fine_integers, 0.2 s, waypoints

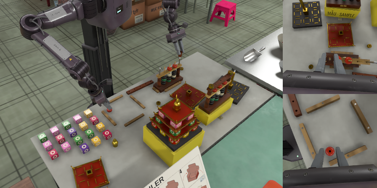R 303 -424 866, 27 32 -91, 76 -65 0, 31. L 511 24 1023, 47 -18 -87, -35 -94 0, 20. Base. Camera 933 -1152 1812, -37 64 -67, 86 50 0
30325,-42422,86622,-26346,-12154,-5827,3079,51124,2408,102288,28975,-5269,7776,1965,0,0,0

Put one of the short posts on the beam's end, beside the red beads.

30441,-42154,86622,-26349,-12157,-5825,3079,51084,2558,102217,28974,-5273,7779,39,6,-3,0
